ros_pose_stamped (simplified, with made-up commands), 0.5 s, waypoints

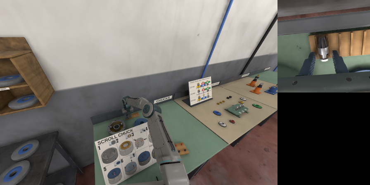R 716 205 27, 0 0 -100, 32 -95 0, 38. Base. Camera 13 144 772, 85 -6 -53, -7 -100 0
pose: {position: {x: 0.7165, y: 0.2050, z: 0.0268}, orientation: {x: -0.986, y: -0.164, z: -0.001, w: 0.001}}
gripper: {position: 0.0380}
base: {forward: 0.0000, left: 0.0000, turn_left: 0.000}

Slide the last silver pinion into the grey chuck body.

pose: {position: {x: 0.7164, y: 0.2047, z: 0.0296}, orientation: {x: -0.986, y: -0.165, z: 0.000, w: 0.001}}
gripper: {position: 0.0000}
